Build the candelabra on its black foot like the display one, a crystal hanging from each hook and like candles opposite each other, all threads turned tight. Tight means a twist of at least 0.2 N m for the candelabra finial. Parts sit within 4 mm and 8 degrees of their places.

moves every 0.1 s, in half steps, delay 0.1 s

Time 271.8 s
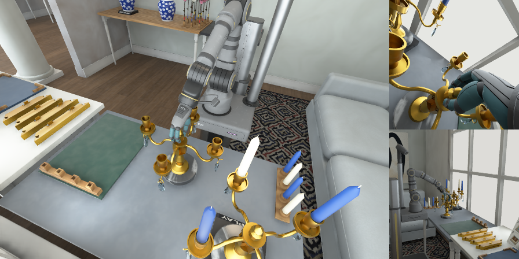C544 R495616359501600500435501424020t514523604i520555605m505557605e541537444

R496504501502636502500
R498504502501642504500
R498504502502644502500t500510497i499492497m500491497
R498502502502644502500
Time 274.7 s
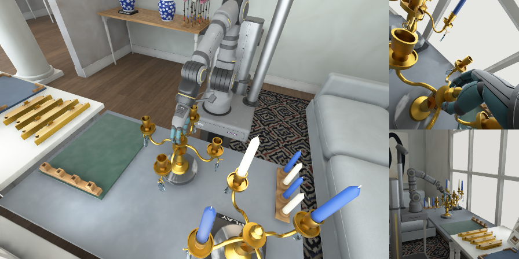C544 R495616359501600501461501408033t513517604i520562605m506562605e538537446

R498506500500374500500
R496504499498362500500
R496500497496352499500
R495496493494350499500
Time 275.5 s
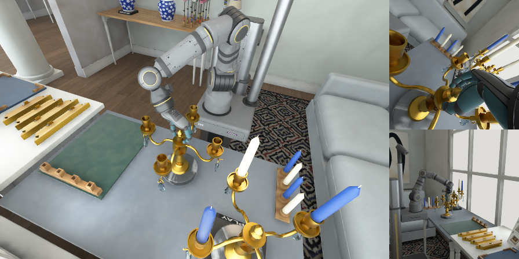C544 R494615359499600500587501451033t513517604i520562605m506562605e532542412

hold
hold
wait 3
R498502500500504500500t500504500i500496500m499495500
R498502500500506500500t500505500
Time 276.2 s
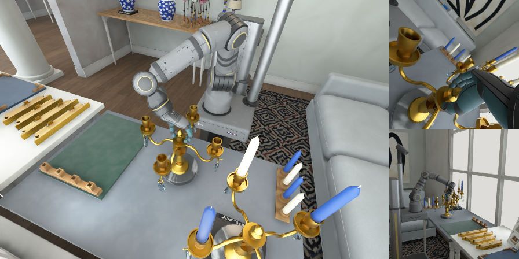C544 R495616359500600500593500463033t513517604i520562605m506562605e530545406

R498502500500508500500i500496500m500495500
R500502500500516500500t500504500i500496500m500495500
R500502500500552500500t500499500i500496500m500495500
R500502500500594502500i500496500m500500499
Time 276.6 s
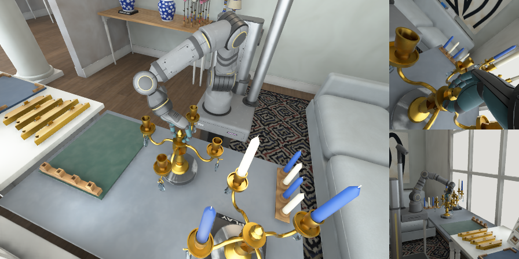C544 R495616359500600500591500459024t513521605i520558605m505557606e531545407

R500502500500628500500t500502500i499500500m500499499
R498504502502644500500t501508499i499499500m500497499
R498506502500646498500t501513497i499496498m500493498
R498506500500644500500t501514496i499494498m500491497
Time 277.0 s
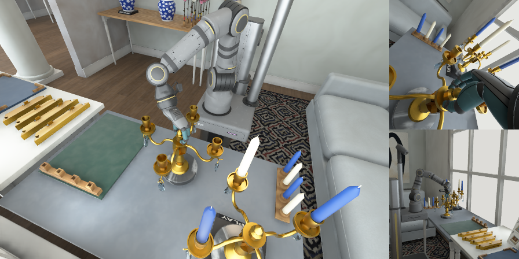C544 R495616359500600501555501416023t513521605i520556605m505557605e532538425

R496502497496634501500t501511497i499493498m499490497
R496500497495622503500
R496500497495612503500t501509498
R496502497500608502500
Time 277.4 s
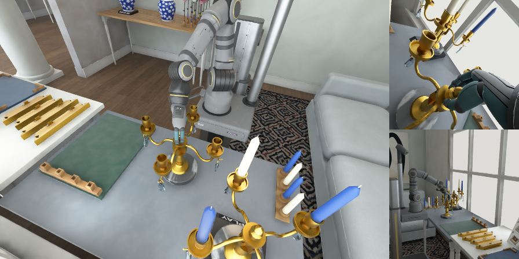C544 R495616359501600501484502401020t513524604i520556605m505557606e532538446

R496502499500608502500
R496502499502612502500
R496504501502622502500
R496504501502634502500
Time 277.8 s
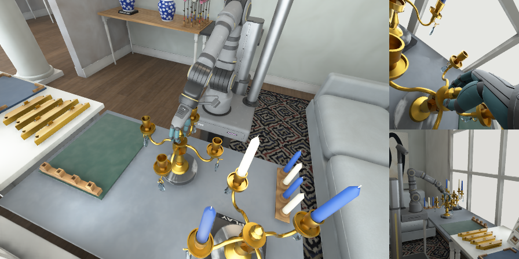C544 R495616359501600500432501426020t513523604i520555605m505557606e541537444

R496502501502644502500
R498502502501648504500
R498502502502650502500t499511497i499494499m500490496
R498502502502652502500
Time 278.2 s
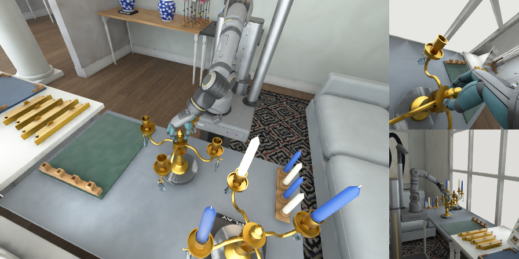C544 R495616359502600500400502490020t514523604i520555605m505557606e538537433

R500502502502652502500
R500502502504638501500
R502502502504596501500
hold
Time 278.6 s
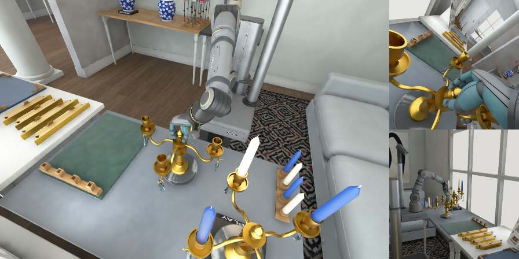C544 R494616359501600499418501558020t514523604i520555605m505556605e526541416

R502502502
hold
hold
R502502502500496500500t498510497i500495498m500492497
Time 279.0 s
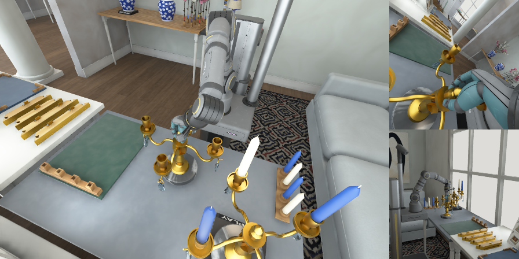C544 R494616359500600501441500581020t514523604i520555605m505556605e523544412

R502502502500486500500t499505499i500498499m500496499
R502502502500448500500t500499500i500501500m500501500
R500502500498406500500
R500502500498370500500t499498500i499502500m500502500
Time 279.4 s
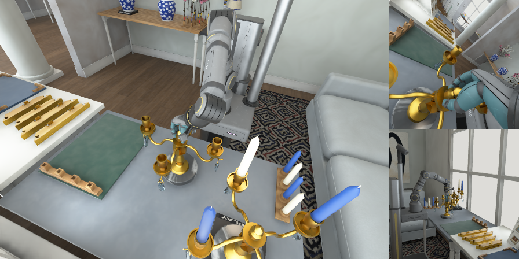C544 R495616359500600500432500573023t515521605i520557605m505557606e524543413

R500502500500354500500t499498500i500502500m500502500
R500502500500350500500t500496500i500503500m500504500
R500502502500350500500t499496500i500505500m500505500
R500502502500354500500m500503500
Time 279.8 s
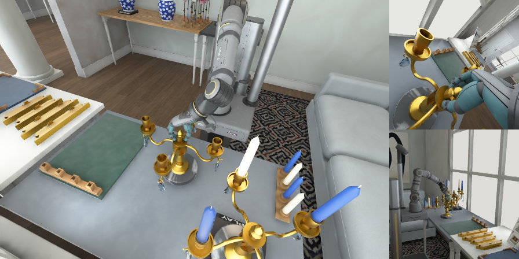C544 R495616359501600500400501505029t514518605i520560605m505560606e534538427

R498502502500358500500i500502500
R498500498498366502500
R496500497496376501500
R496500497496386501500
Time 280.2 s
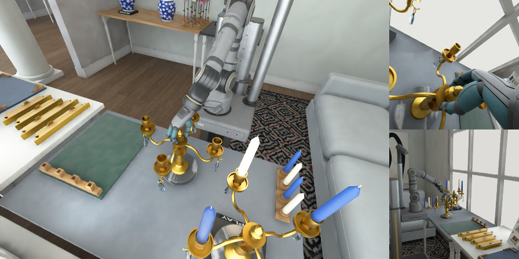C544 R495616359502600502424502435034t513516605i520563605m505563606e543537441

R496500497498390502500
R496502497498392502500
R496504499500388500500
R496506499500376498500
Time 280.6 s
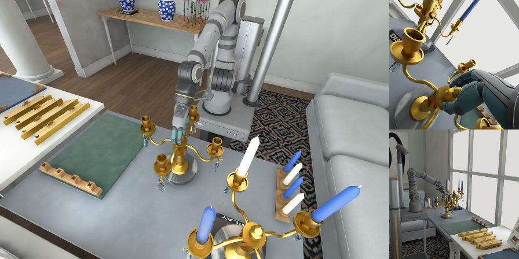C544 R495616359501600501473501404034t513516605i520563605m505563606e536537446

R496506499498362498500
R495500495496352499500
R495496493494348501500e521526307
R497498493494348501500
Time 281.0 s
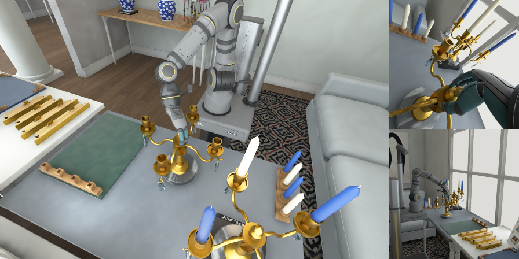C544 R495616360501600503544502410034t513516605i520563605m505562606e531537433

R499502496496362497500
R500506500499402496500
hold
hold
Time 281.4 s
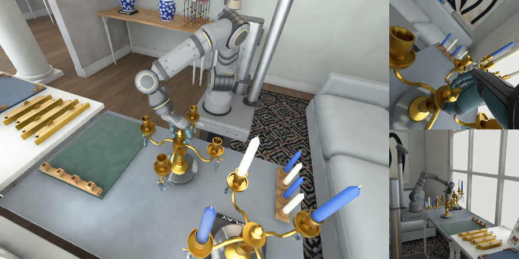C544 R495616359500600500591500459034t513516605i520563605m505562606e531544408

hold
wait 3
R498502500500504500500t500505500i500496500m500495500
R498502500500506500500t500506500i500495500m500494500
R498502500500510500500i500495500m500494500
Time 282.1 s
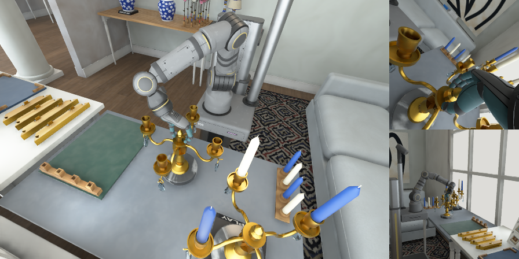C544 R495616359500600500593500463032t513517605i520562605m505561606e531545406

R500502500500518500500t499505500i500495500m500494500
R500502500500552500500t499500500i500495500m500499500
R500502500500594502500t500499500i500494500e522462590
R498502500500626500500t501505498i500498499m500496498
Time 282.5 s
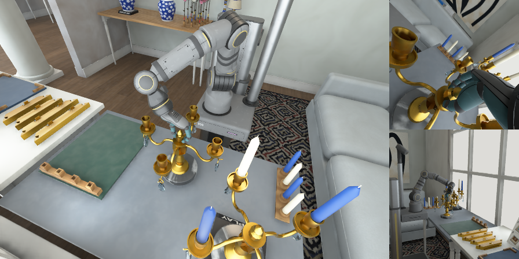C544 R495616359500600500589500454023t512521605i520556606m505556606e531544408

R498506502502642500500t502511498i499497499m500494498
R498508502502646498500t502516496i499495498m500492497e462478709
R498506500500644500500i499494498e472496680
R496502497496634501500m499489497
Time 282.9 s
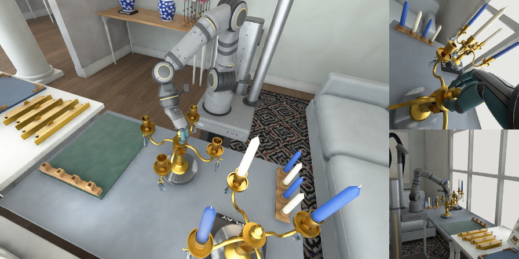C544 R495616359500600503538502407020t512523604i520555605m506557606e531537432

R496498497495622505500t502511497m499490497
R496500497495614503500m499488496
R496500497497608504500m500489496
R496502499500608502500
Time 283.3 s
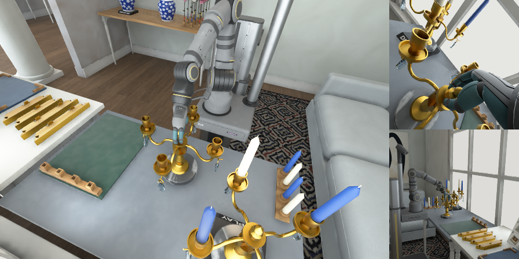C544 R495616359501600501469501405020t513524604i521556605m505557606e534538447

R496502499500612502500
R496502499500622500500
R496502499500634502500
R496502499500644502500
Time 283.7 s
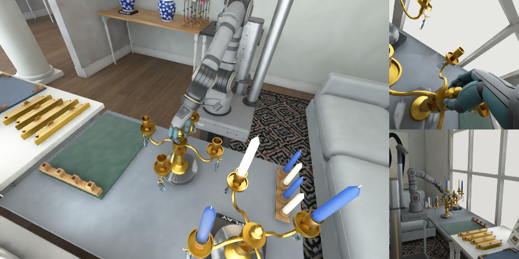C544 R495616359501600501422501438020t514524604i521556605m506557606e542537442

R496502501502648502500
R498502502502652502500
R498502502502652502500
R500502502502652502500
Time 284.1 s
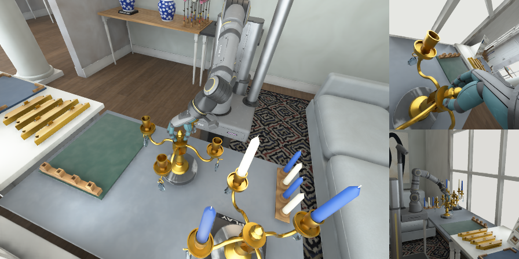C544 R495616359501600500401501510020t514523604i521555605m506556606e535537428

R500502502502636502500
R500502502502596502500
Rt499512497m499491497
Rt498508498i499496499m500493497
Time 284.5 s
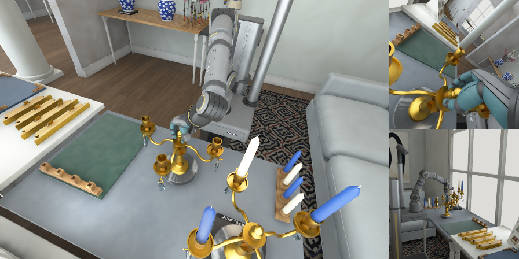C544 R494616359501600500434500575020t514523604i521555605m506556606e525543413

Rt498509498
Rt499510497i499495499m500492497
hold
R502502502500496500500t500505499i499498499m500497499
R502502502500492500500t500499500i500501500m500501500
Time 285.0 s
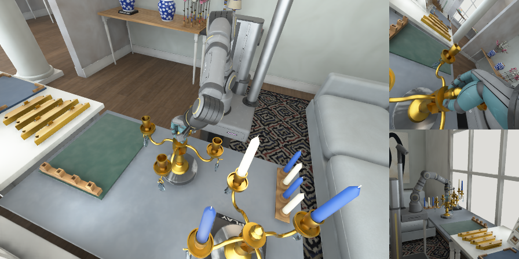C544 R494616359500600500441500581020t514522604i520555605m506556606e524544412

R502500500500460500500t500499500
R500502500500418498500t500498500i500502500m500502500
R500502500500380498500t499498500i500502500m500502500
R500502502500358500500t499496500i500504500m500504500
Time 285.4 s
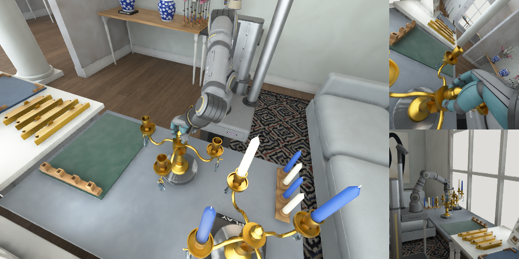C544 R495616359500600500429500571024t514520604i521557605m506558606e526542414

R500502502500350500500t499496500i500505500m500504500
R500502502500350500500i500504500
R500502500500352500500
R500502500498356500500m499500499
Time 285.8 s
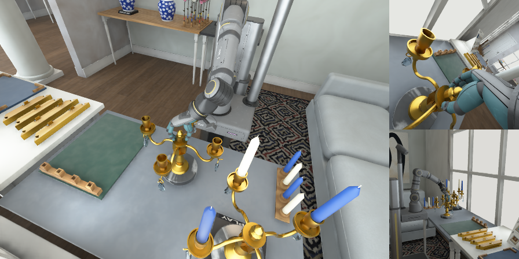C544 R495616359501600500401501511032t513517604i521562605m506562606e536537430

R500500498498364500500
R496500497496376501500
R494498497496386501500
R494500497496392501500
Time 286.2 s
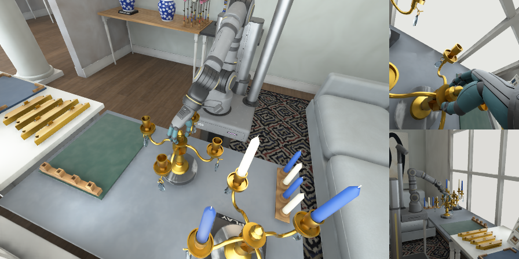C544 R495616359502600502426502433034t513516604i521563605m505562605e542537443

R496502497498394502500
R496504499498392502500
R496506499500382500500e441500473
R496506499500368498500
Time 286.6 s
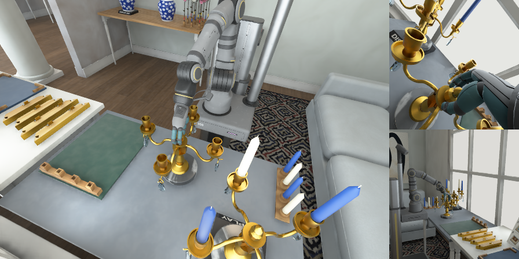C544 R495616359501600501475501403034t513516604i521563605m505562605e534537446

R496504497498356500500
R497498495496350501500e534520301
R497496493494348501500i499500500
R497500493494350499500
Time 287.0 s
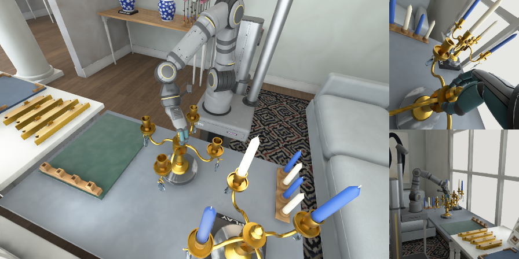C544 R495616360500600502546502411034t513516604i520563605m505562605e532537428

R498506498499384496500
hold
R500506502501470496500
hold
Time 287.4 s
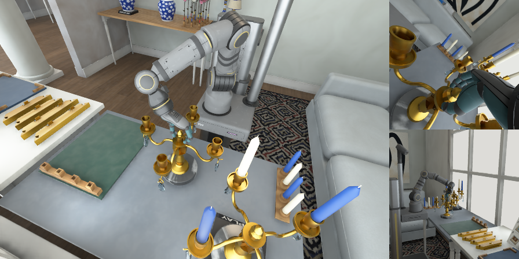C544 R495616359500600500591500459034t513516604i520563605m505562605e532545406

hold
hold
R498502502500504500500t499504500i500496500m500496500
R498502502500508500500t499505500i500495500
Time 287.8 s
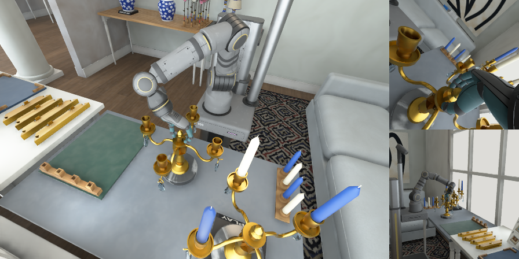C544 R495616359501600500593499463034t513516604i520563605m505562605e531545405

R498502500500510500500i500495500m500496500
R498502500500518500500t500504500i500495500m500496500
R498504500502552500500t500504500i500495500m500496500
R500502500502592502500t500499500i500495500m500496500e522462586
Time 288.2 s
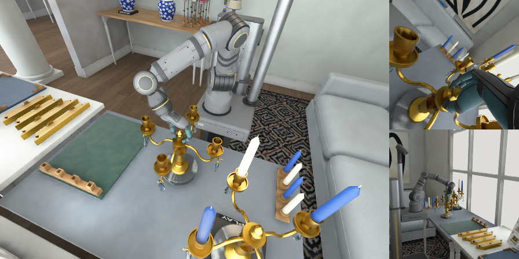C544 R495616359501600500590500457024t512520605i520557605m505557605e531545406

R500502500500620502500t501503500i500498500m500499500
R500504502500632500500t501508498i499496499m500498499
R497508504500636498500t502514496i499495498m500496498
R498508502500640498500t503514496i499494498m500495498
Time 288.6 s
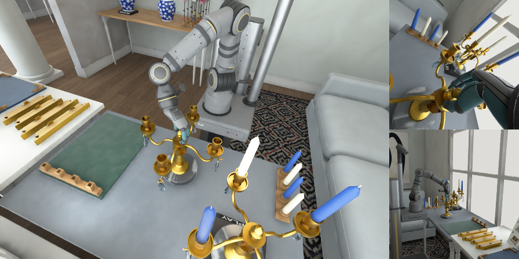C544 R495616359499600501549502413022t512522604i520556606m505557605e534538422

R497502495498636502500t502511497m500492497
R495498495495626505500t502509498i499493498m500490497
R495500495495616505500t501508498
R494500497497610504500t501509498
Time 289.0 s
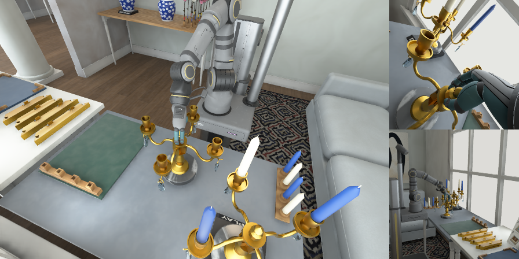C544 R495616359501600502480502402020t513524604i520556605m506558605e530538446

R496502499500608502500m499492497
R496502499500610502500
R496502501502620502500
R496502501502630502500
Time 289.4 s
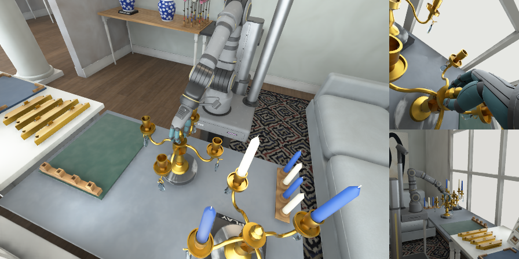C544 R495616359501600501429501429020t514524604i520555605m505558605e540537444

R494502501502642502500
R496502501501648504500
R495502503501652504500
R497502504501652504500
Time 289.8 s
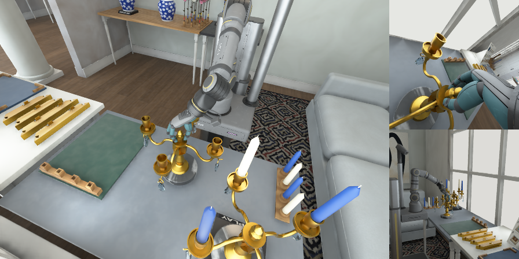C544 R495616359502600500400502496020t514524604i520556605m505557605e538537433

R497502504502652502500t498510497
R499502504504644501500
R499502504504606501500
hold
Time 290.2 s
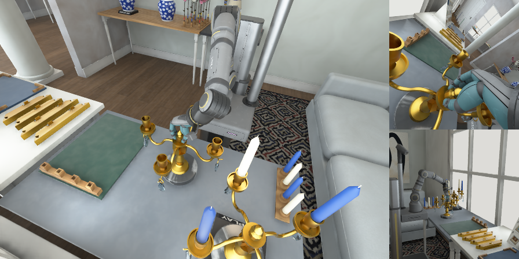C544 R494616359501600499428501569020t514523604i520555605m505557605e527541417

hold
hold
hold
hold
